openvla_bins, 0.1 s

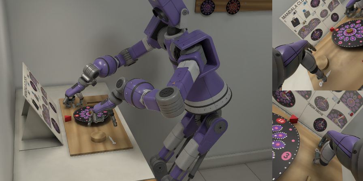R -336 92 2030, -3 91 40, -96 9 -27, 13, tips 17 27 106, 17 67 108, 7 44 74, -10 40 66. L -155 153 1719, -2 91 40, 100 2 1, 72, tips 15 12 123, 15 -106 123, 6 -44 74, -10 -40 66. Base. Camera 921, 3 -92 -40

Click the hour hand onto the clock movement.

128 128 128 128 128 128 34 128 128 128 128 128 128 128 128 128 128 128 128 128 128 128 128 128 128 192 128 128 128 128 128 128 128 128 128 128 128 128 128 128 128
